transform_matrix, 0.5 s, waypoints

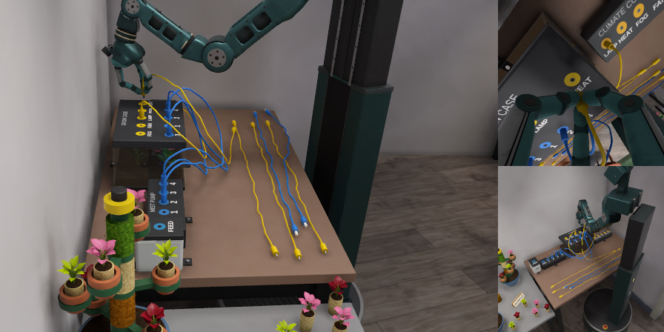R 464 -254 978, -37 4 -93, -93 7 37, 7, tips 0 -11 150, 10 6 150, -12 7 151. Base. Camera 954 1228 1529, -46 -77 -45, -88 47 8
matrix: -0.075 -0.928 -0.366 0.464 -0.997 0.066 0.037 -0.254 -0.010 0.368 -0.930 0.978; gripper: 0.007; thumb: 0.000 -0.011 0.150; index: 0.010 0.006 0.150; middle: -0.012 0.007 0.151
base: 0.000 0.000 0.000

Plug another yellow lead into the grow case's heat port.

matrix: -0.085 -0.919 -0.385 0.464 -0.996 0.083 0.022 -0.257 0.012 0.386 -0.923 0.968; gripper: 0.022; thumb: -0.001 0.013 0.133; index: -0.017 -0.011 0.128; middle: 0.019 -0.015 0.124
base: 0.000 0.000 -0.001
